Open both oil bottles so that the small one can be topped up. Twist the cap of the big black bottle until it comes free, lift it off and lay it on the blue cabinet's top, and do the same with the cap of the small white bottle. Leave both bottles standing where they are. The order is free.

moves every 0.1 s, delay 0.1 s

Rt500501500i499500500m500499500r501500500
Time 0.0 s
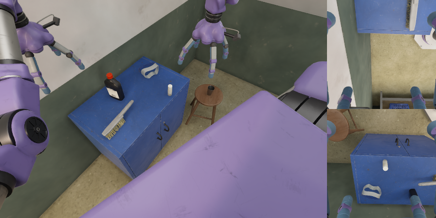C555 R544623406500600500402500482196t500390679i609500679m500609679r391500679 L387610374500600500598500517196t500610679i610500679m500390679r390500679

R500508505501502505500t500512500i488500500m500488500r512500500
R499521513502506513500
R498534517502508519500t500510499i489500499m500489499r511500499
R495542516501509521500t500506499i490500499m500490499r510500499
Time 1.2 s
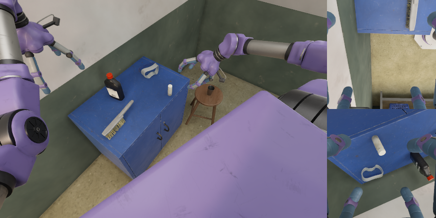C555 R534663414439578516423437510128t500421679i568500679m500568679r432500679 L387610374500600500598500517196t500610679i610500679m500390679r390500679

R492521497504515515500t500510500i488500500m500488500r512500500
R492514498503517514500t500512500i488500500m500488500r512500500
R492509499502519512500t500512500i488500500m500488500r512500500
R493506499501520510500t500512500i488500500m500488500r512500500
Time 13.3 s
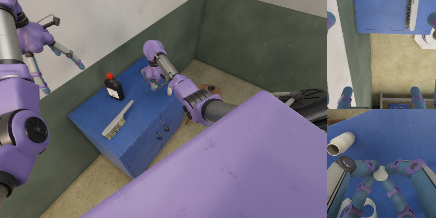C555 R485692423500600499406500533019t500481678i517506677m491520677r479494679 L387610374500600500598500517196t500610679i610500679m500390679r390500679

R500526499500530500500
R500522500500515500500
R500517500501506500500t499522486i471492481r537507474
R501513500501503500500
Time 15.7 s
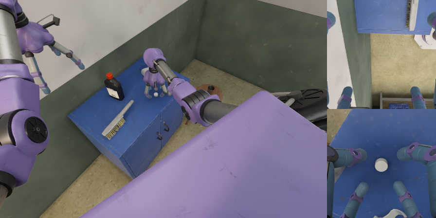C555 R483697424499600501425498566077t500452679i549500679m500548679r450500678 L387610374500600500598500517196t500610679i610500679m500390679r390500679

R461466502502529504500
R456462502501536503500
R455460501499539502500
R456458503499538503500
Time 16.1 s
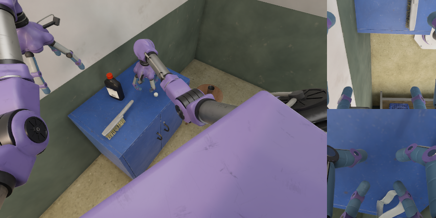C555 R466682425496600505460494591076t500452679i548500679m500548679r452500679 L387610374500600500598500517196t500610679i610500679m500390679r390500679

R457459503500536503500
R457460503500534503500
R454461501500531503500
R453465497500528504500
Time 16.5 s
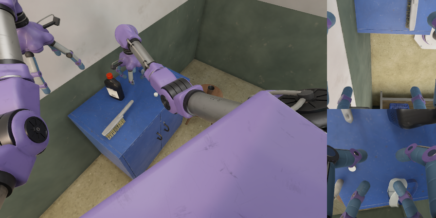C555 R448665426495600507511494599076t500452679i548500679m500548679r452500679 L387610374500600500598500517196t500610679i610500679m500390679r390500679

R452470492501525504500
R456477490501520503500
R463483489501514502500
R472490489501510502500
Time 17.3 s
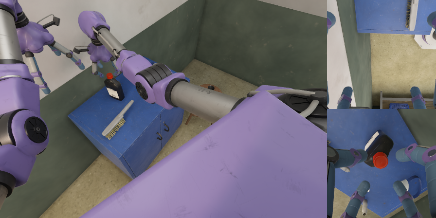C555 R420651420492599511552494585076t500452679i548500679m500548679r452500679 L387610374500600500598500517196t500610679i610500679m500390679r390500679

hold
R500506501498517502500t500505500i495500500m500493500r506500500
R500511502497535504500t500511500i489500500m500488500r512500500
R500515502496545504500t500508500i492500500m500493499r507500499
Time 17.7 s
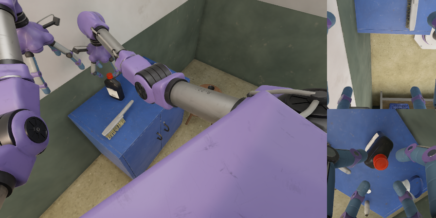C555 R420653420492599511565497576070t500455679i546500679m500545679r455500679 L387610374500600500598500517196t500610679i610500679m500390679r390500679

R499515502496547505500t500506498i490500497m500490496r510500496
R499515501497546505500t500503500i496500500m500497500r503500500
R500514501497542504500t500506498i491500497m500490497r509500497
R499511500497533503500t500514495i481500492m500480492r520500492
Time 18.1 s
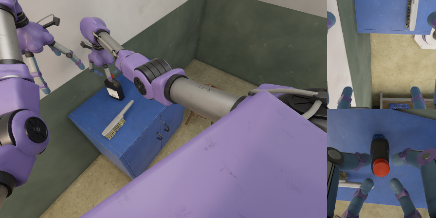C555 R420659420493599510598505519053t500464678i536500678m500536678r464500678 L387610374500600500598500517196t500610679i610500679m500390679r390500679

R500507501498522502500t500498501i502500501m500501501r498500501
R500504500499511501500t500503499i495500499m500496499r504500499
Rt500492504i511501506m500513506r487500506
Rt500496502i507500503m500508503r493500503
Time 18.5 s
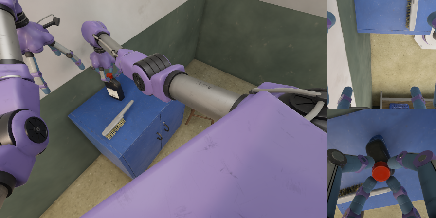C555 R420662420494599509599507490040t500469676i529500676m500528676r471500676 L387610374500600500598500517196t500610679i610500679m500390679r390500679

Ri507500503
hold
Rt500505500i495500500m500495500r504500500
Rt500505500m500495500
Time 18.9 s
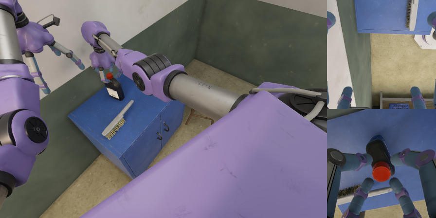C555 R420662420493599510599507491053t500464679i536500679m500536679r464500679 L387610374500600500598500517196t500610679i610500679m500390679r390500679

Rt500505500i494500500m500495500r505500500
Rt500505500i494500500m500495500r505500500
Rt500505500i495500500m500495500r505500500
Rt500505500i494500500m500495500r505500500
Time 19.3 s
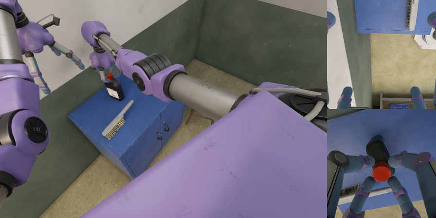C555 R420662420493599510599507491041t500470679i530500679m500531679r469500679 L387610374500600500598500517196t500610679i610500679m500390679r390500679

Rt500505500i494500500m500494500r505500500
Rt500505500i494500500m500494500r505500500
Rt500499500i499500499m500499500r505500500
Rt500503498i495500497m500495497r504500498
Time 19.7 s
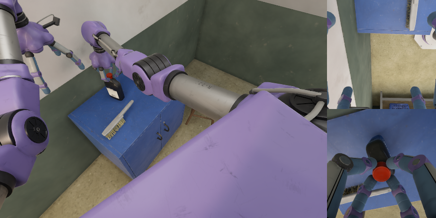C555 R420661421493599510599507491032t500475680i525500680m500526680r475500680 L387610374500600500598500517196t500610679i610500679m500390679r390500679

Rt500505497i491500496m500492496r506500496
Rt500505498i493500497m500494497r504500497
R500502500m500495498
R500505499
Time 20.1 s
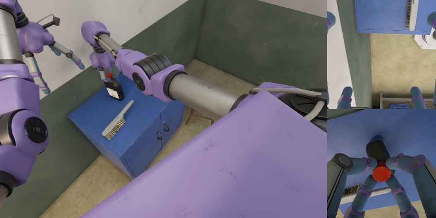C555 R420662420493599510599507491031t500475679i525500679m500525679r475500679 L387610374500600500598500517196t500610679i610500679m500390679r390500679

R500506499501490499500
R500506499502471497500r505500498
R501506499503457496500i493499497m501494497
R501505499503452495500i493498497m503493497r506502498
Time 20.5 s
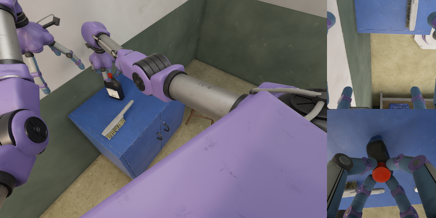C555 R420662421493599510596504526030t500475679i524501679m499525679r475499678 L387610374500600500598500517196t500610679i610500679m500390679r390500679

R502504499503450495500
R501504499503450495500t500504498i493497497
R501503500503450494500
R501502500503449494500
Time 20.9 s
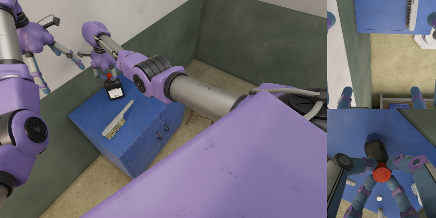C555 R420662421493599510555496583030t500476678i524501679m499526679r475500679 L387610374500600500598500517196t500610679i610500679m500390679r390500679

R501502499504449495500
R501501500504450495500
R501501500504450495500
R500500500504450495500
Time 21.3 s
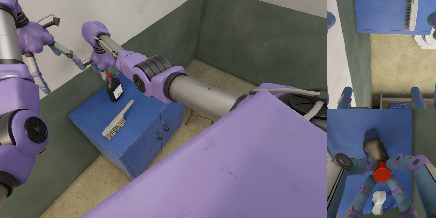C555 R420662421493599510485489598030t500476678i524501679m500526680r475501679 L387610374500600500598500517196t500610679i610500679m500390679r390500679

R500500500504450495500
R500500500504450494500m502491495
R500500500504451495500
R500500500503452495500
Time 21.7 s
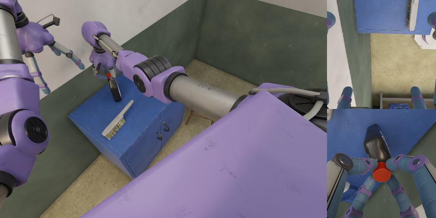C555 R420662420493599510423488562030t500476678i524501679m500526680r474501679 L387610374500600500598500517196t500610679i610500679m500390679r390500679

R500500501504452495500
R500500501504451495500t500502500i494498498m502491496r507501496
R500500500504451495500
R499500500504451495500
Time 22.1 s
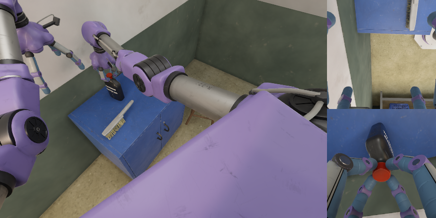C555 R420662420494599510400494496031t500476679i524500679m500526679r474501679 L387610374500600500598500517196t500610679i610500679m500390679r390500679

R499500500504450496500
R500500500504450496500
R500500501504450495500
R499500501504451495500t500504498i495499498
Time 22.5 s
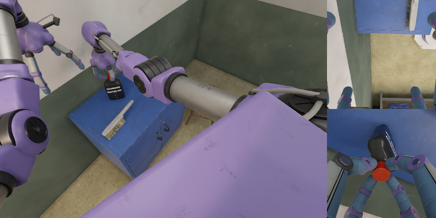C555 R420662420493599510429502430031t500475679i524500679m500525679r474501679 L387610374500600500598500517196t500610679i610500679m500390679r390500679

R499500501504452496500
R500500501504452496500
R500499501504451495500
R500499500504451495500i495500499m501493497r507500497
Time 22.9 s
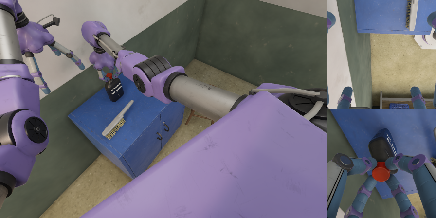C555 R420661420494599510492509401030t500475679i524499679m500524679r475501679 L387610374500600500598500517196t500610679i610500679m500390679r390500679

R499499500503451496500
R499500500503452496500
R500499501503458496500
R499495501502476498500
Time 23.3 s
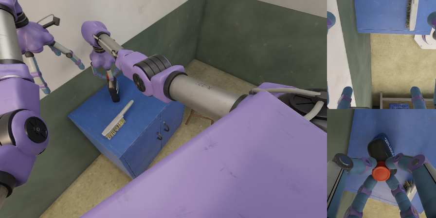C555 R420661420494599509557511419030t500474679i525499680m501524679r475500679 L387610374500600500598500517196t500610679i610500679m500390679r390500679

R499491502501492500500t500506497i494501497m501494497r506500497
R499486502
R499482501
R499478500
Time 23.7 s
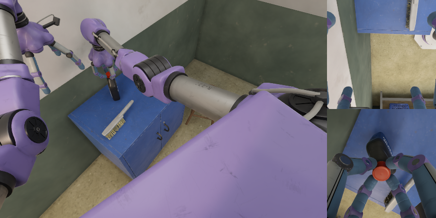C555 R420657421493599510563512423031t500475679i525499680m501525679r475500679 L387610374500600500598500517196t500610679i610500679m500390679r390500679

R500479500
hold
R500495500
hold
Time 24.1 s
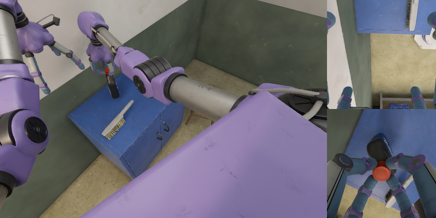C555 R420653421493599510563512423031t500475679i525499680m501525679r475501679 L387610374500600500598500517196t500610679i610500679m500390679r390500679

Rt500505498i493501497m500493497r506498497
hold
hold
hold
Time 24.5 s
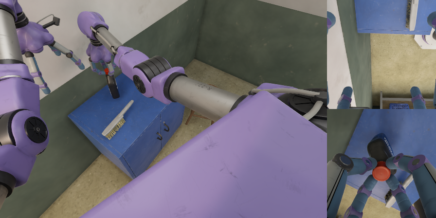C555 R420652420493599510563512423031t500475679i525500680m500525679r475500679 L387610374500600500598500517196t500610679i610500679m500390679r390500679

hold
hold
hold
hold
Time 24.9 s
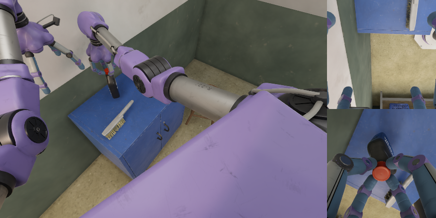C555 R420652420493599510563512423031t500475679i525500680m500525679r475500679 L387610374500600500598500517196t500610679i610500679m500390679r390500679

hold
hold
hold
hold
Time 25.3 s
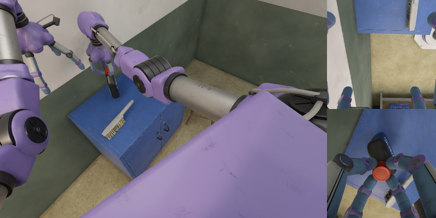C555 R420652420493599510563512423031t500475679i525500680m500525679r475500679 L387610374500600500598500517196t500610679i610500679m500390679r390500679

hold
hold
hold
hold
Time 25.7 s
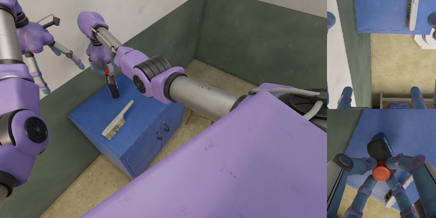C555 R420652420493599510563512423031t500475679i525500680m500525679r475500679 L387610374500600500598500517196t500610679i610500679m500390679r390500679

hold
hold
hold
R500498500501499500500
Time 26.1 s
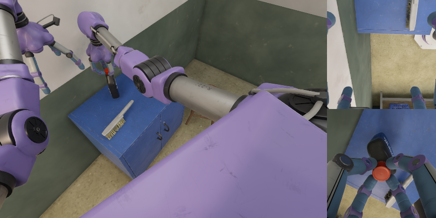C555 R420652420493599510563512423031t500475679i525500680m500525679r475500679 L387610374500600500598500517196t500610679i610500679m500390679r390500679

R501501500501494500500
R501505499500489499500
R502508499500486499500
R502510499501484499500
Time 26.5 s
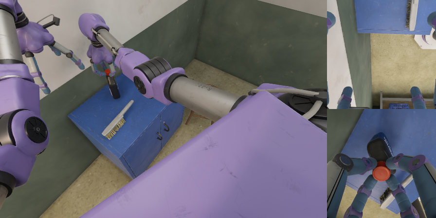C555 R420655420493599509573511432031t500475679i525500680m500525679r475500679 L387610374500600500598500517196t500610679i610500679m500390679r390500679

R502511499501484500500
R501510499501487500500
R501508499501493500500
R500505499501497500500
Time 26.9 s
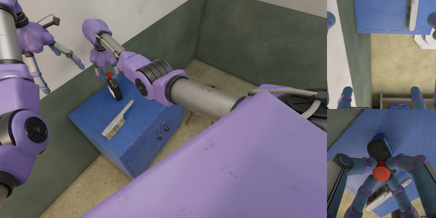C555 R421660420492599509584512447031t500475679i525500680m500525679r475500679 L387610374500600500598500517196t500610679i610500679m500390679r390500679

hold
hold
Rm500494497r505499498
hold
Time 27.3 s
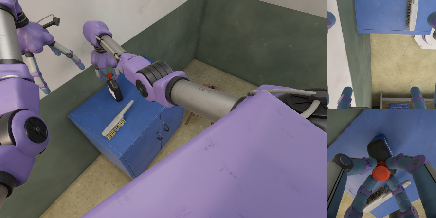C555 R421661420492599509584512448031t500475679i525500680m500525679r475500679 L387610374500600500598500517196t500610679i610500679m500390679r390500679

hold
R500501500t500503499i496500499m501497499r503499499
Rt500501500i501500500m501500500r501500500
R500500500t500498500i502500500m500502500r498500500
